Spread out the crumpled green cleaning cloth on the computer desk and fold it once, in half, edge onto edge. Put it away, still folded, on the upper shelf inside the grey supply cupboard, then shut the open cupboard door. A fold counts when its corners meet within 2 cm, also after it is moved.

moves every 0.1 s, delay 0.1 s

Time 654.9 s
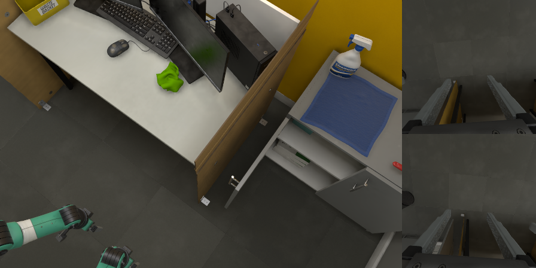C573 R434860243500600500420500559080e420756202 L396860275500600500420500560080e363751256

hold
R515497508504494494500 L503498517507506497500
R537492520512485485495 L507495543517516492495
R557483531517478476500 L510488565526523489500
R567474536519475470500 L512479576532526488500
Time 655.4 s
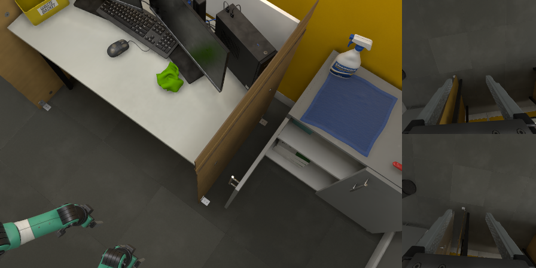C573 R441858247510599509414504551075e420756200 L398859284506599511427497568075e360752256

R570464539518475467500 L512468579535526490500
R569455538516475466495 L511458579537525492495
R566446537514477465500 L510448575538523495500
R562440535512478464500 L509441571539522497500
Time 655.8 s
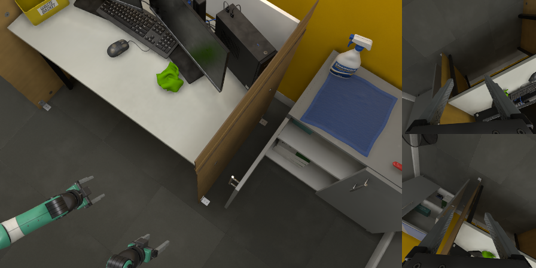C573 R465846260539585536408531526070e419757194 L402847311527585545449473582070e350755254

R557434533511479462500 L508434565539521500500
R552430531509479462495 L507429560539520502495
R546425528507480461500 L508425553540520504500
R540422526505480460500 L508422546541520505500
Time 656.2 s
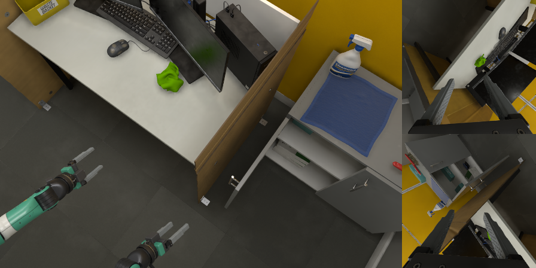C573 R485823272558557558426566510065e420758191 L405825334542558569470437571065e345757252

R533421525504480459500 L510420538541520507500
R525421523502480459495 L510421530540519509495
R517424521500480459500 L513423521540519511500
R510427520498480459500 L514426513539520512500
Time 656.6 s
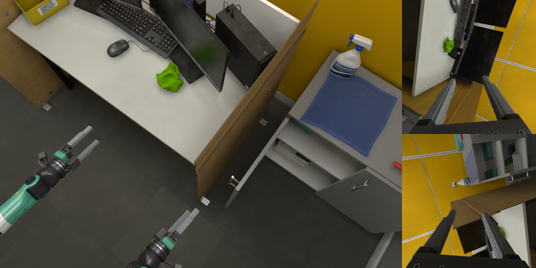C573 R496796281562524575465594499060e422758191 L410798347557526578491408538060e342757253

R502433519496479460500 L517431504538521514500
R496440519495479460495 L520438497537521515495
R489450517493479461500 L522447490536521517500
R484458516491479461500 L524455485535522518500
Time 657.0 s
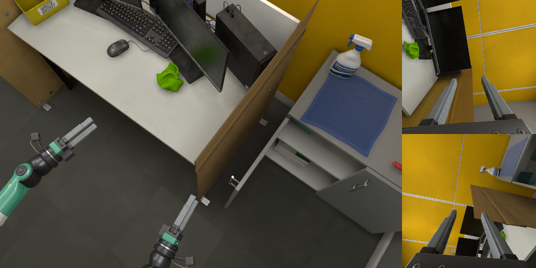C573 R497773288546502589515598490055e425757192 L416775348574503568512401492055e341757254

R480467515489478462500 L525465480533523520500
R478476513488478464495 L525475476532523521495
R477485511486477465500 L524484473530524522500
R476494508484477466500 L522493471529524523500
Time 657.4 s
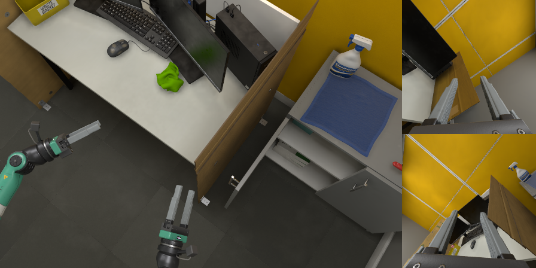C573 R490762293521499598560579488050e430756194 L425763341589500545526419448050e342756258

R476501504482477467500 L519500471527524525500
R477508501481477468495 L517507470526525527495
R479513496479476469500 L513512470524525528500
R482517492477476470500 L509516472523525529500
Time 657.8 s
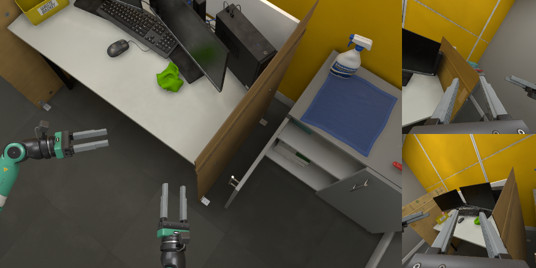C573 R481762295496518598589545496045e435754197 L432763330596519519526451417045e344754264

R485519487475475472500 L504519473521524530500
R489520482474476474495 L500520475520523532495
R492518477472476475500 L496518477519523533500
R494515473471476476500 L492514478519522534500
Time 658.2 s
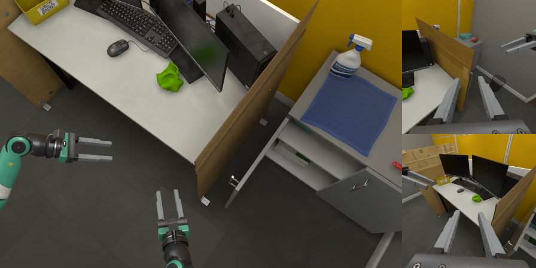C573 R476769290480551584598513515040e442750201 L433769320586551502512483402040e349751269

R497510477476481482500 L492508484514517527500
R498505486486489490500 L495504491508509516500
hold
hold
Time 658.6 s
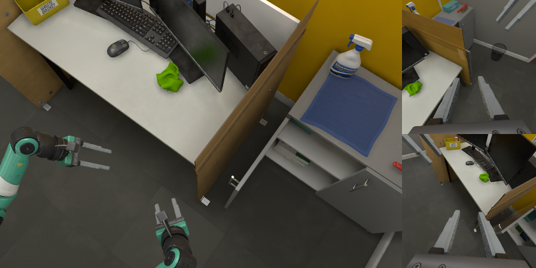C573 R475772283478574563594500533040e446746207 L431772315567574498496500400040e356748272

hold
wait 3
B504503500
B510507500
B517513500
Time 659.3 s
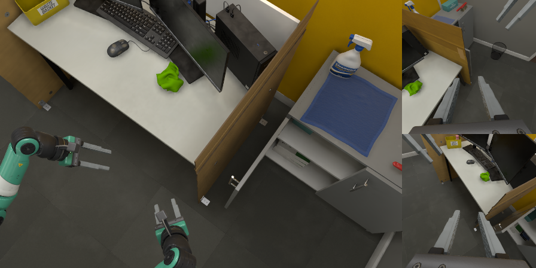C573 R475772283477574563594500534040e446746208 L431772316567574497496500400040e356747273

B524517500
B530522500
B536526500
B541530499
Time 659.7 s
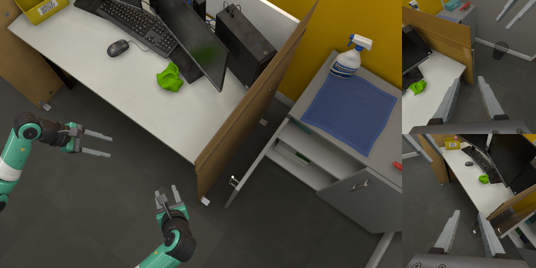C573 R475772295477574563594500534040e446746220 L431772328567574498496500400040e356747285

B546533499
B549536500
B552538500
B555540500
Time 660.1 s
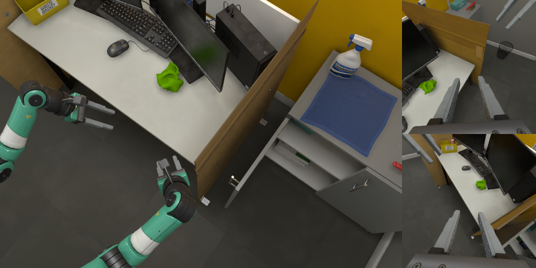C573 R475772319478574563594500533040e446746244 L431772352567574497496500400040e356747309

B557541499
B557541499
B557541500
B556541500
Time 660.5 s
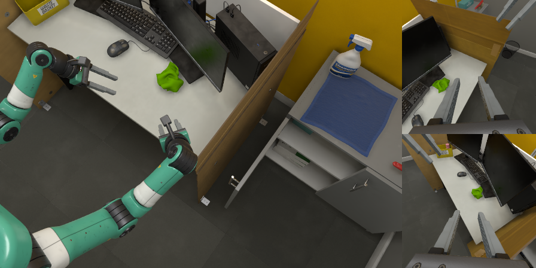C573 R476772349478574563594500533040e447746274 L432772382567574497496500400040e357747339

B554540500
B552538499
B549535499
B545532500
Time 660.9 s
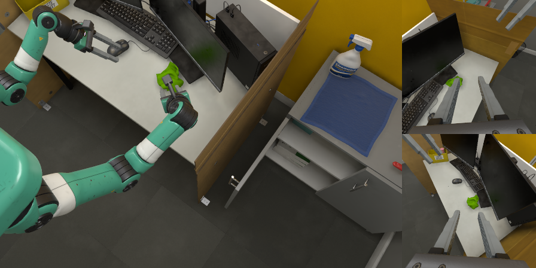C573 R476772378478574563594500533040e447746303 L432772411567574497496500400040e357747368

B540529500
B535526500
B529521500
B522516500
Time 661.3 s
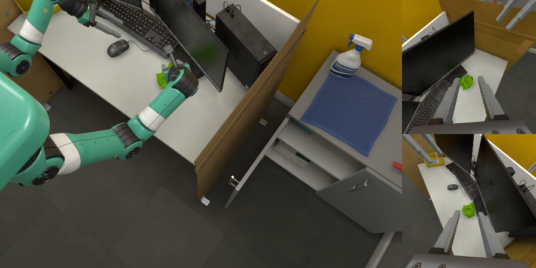C573 R476772400478574563594500533040e447746325 L433772433567574497496500400040e358747391

R501500499 B516512499
B510507500
hold
hold
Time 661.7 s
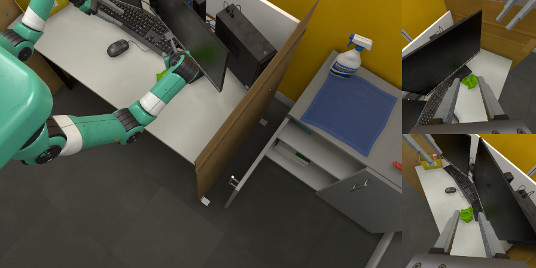C573 R477772410478574563594500533040e448746335 L433772443567574497496500400040e358747400

hold
hold
hold
R500501500 L500501500
R500504500e500504500 L500504500e500504500
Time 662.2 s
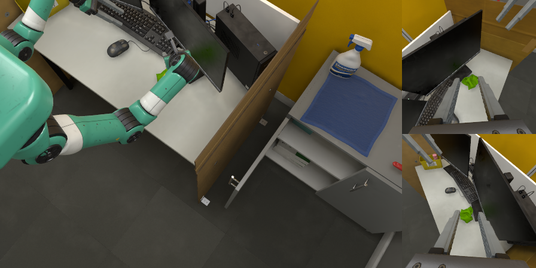C573 R477772410478574563594500533040e448746335 L433772443567574497496500400040e358747400

R500508500e500508500 L500508500e500508500
R500512500e500513500 L500512500e500513500
R500516500e500516500 L500516500e500516500
R500520500e500520500 L500520500e500520500
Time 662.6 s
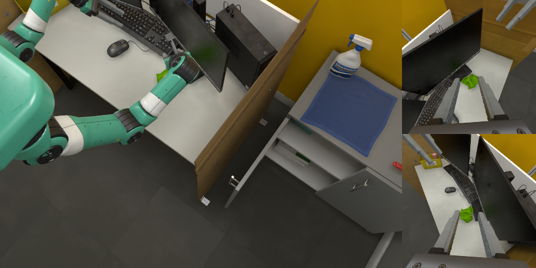C573 R477775410478574563594500533040e448748335 L433775443567574497496500400040e358750400

R500524500e500523500 L500524500e500523500
R500527500e499525500 L500527500e500525499
R500529500e499526499 L500529500e499526499
R500528500e499526499 L500528500e499526499
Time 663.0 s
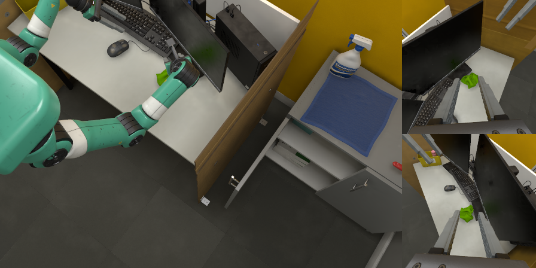C573 R477783410478574563594500533040e448756335 L433783443567574497496500400040e358758400

R500527500e499526500 L500527500e500526499
R500526500e500525500 L500525500e500525500
R500525500e500525500 L500525500e500525500
R500525500e500525500 L500525500e500525500
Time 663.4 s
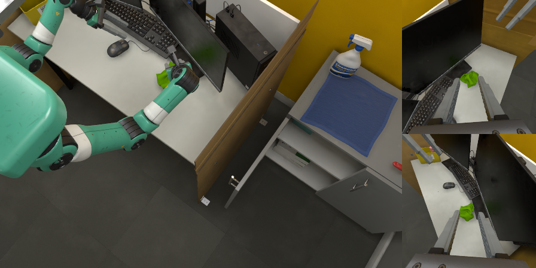C573 R477793410478574563594500533040e447765335 L433793443567574497496500400040e357767400

R500525500e500525500 L500525500e500525500
R500524500e500525500 L500524500e500525500
R500525500e500525500 L500525500e500525500
R500524500e500525500 L500524500e500525500
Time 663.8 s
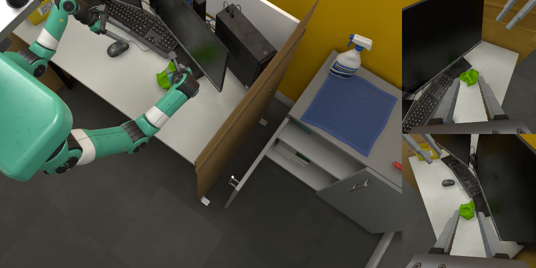C573 R477802410478574563594500533040e447774334 L433802443567574497496500400040e357776400

R500526500e500525500 L500526500e500525500
R500525500e500525500 L500525500e500525500
R500525500e500525500 L500525500e500525500
R500524500e500525500 L500524500e500525500
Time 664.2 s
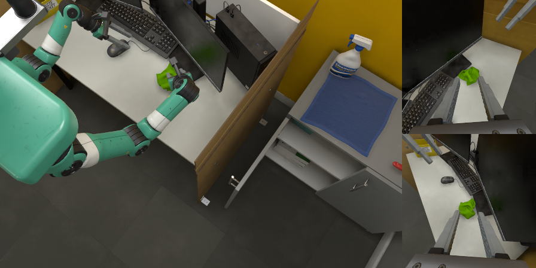C573 R477811410478574563594500533040e447783334 L433811443567574497496500400040e357785400

R500525500e500525500 L500525500e500525500
R500525500e500525500 L500525500e500525500
R500525500e500525500 L500525500e500525500
R500524500e500525500 L500524500e500525500
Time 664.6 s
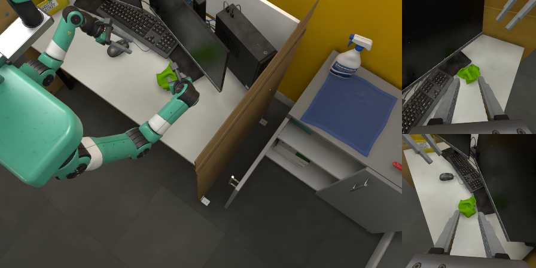C573 R477820410478574563594500533040e447792334 L433820443567574497496500400040e357794400

R500525500e500525500 L500525500e500525500
R500525500e500525500 L500524500e500525500
R500524500e500525500 L500524500e500525500
R500525500e500525500 L500525500e500525500
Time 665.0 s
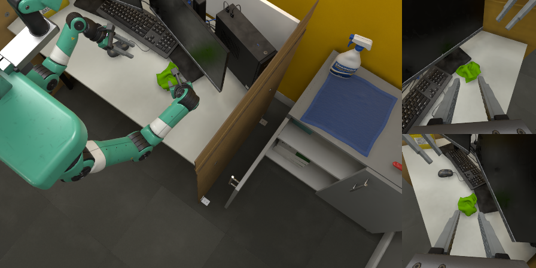C573 R477829410478574563594500533040e447801335 L433829443567574497496500400040e357803400

R500525500e500525500 L500526500e500525500
R500524500e500525500 L500525500e500525500
R500524500e500525500 L500524500e500525500
R500526500e500525500 L500525500e500525500
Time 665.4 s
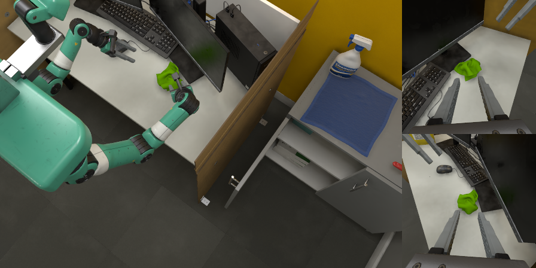C573 R477838410478574563594500533040e447810334 L433838443567574497496500400040e357812400

R500526500e500525500 L500525500e500525500
R500526500e500525500 L500526500e500525500
R500525500e500525500 L500525500e500525500
R500524500e500525500 L500524500e500525500
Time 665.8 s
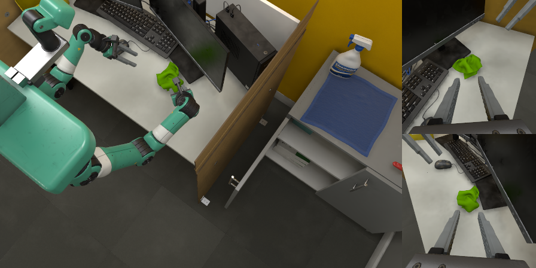C573 R477847410478574563594500533040e447819334 L433847443567574497496500400040e357821400

R500524500e500525500 L500524500e500525500
R500524500e500525500 L500524500e500525500
R500524500e500525500 L500524500e500525500
R500523500e501525500 L500523500e501524501
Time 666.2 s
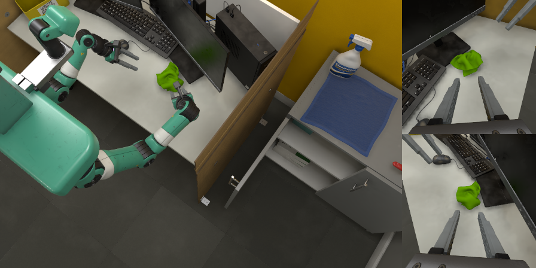C573 R477856410478574563594500533040e447828335 L433856443567574497496500400040e357830400

R500520500e501524501 L500520500e501524502
R500516500e501520501 L500516500e501520502
R500511500e501514501 L500511500e501514501
R500507500e500508500 L500507500e500508500
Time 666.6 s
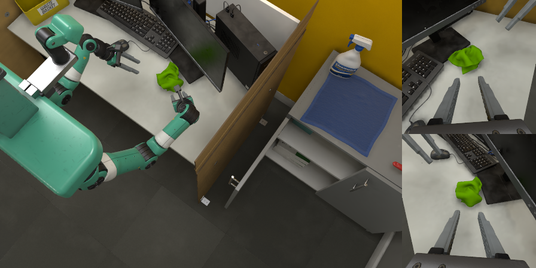C573 R477863410478574563594500533040e448837335 L433863443567574497496500400040e358838400

hold
hold
hold
R494500492504502501497 L512515503500502499497
